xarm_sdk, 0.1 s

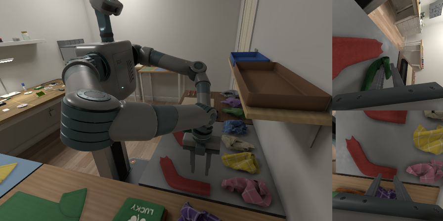R 569 -300 860, 1 1 -100, 100 -1 1, 43. L 444 119 798, -47 67 -57, -33 47 82, 23. Camera 591 -769 1377, -27 85 -46, 96 28 -5
right.set_servo_cartesian([568.7, -299.6, 859.9, 179.7, -0.7, 89.7])
right.set_gripper_position(286)
left.set_servo_cartesian([443.9, 118.9, 797.8, 124.8, -0.1, -145.0])
left.set_gripper_position(152)

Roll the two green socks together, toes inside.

right.set_servo_cartesian([564.9, -297.9, 860.7, 179.7, -2.8, 90.2])
right.set_gripper_position(313)
left.set_servo_cartesian([448.3, 111.7, 802.0, 124.9, 0.2, -145.0])
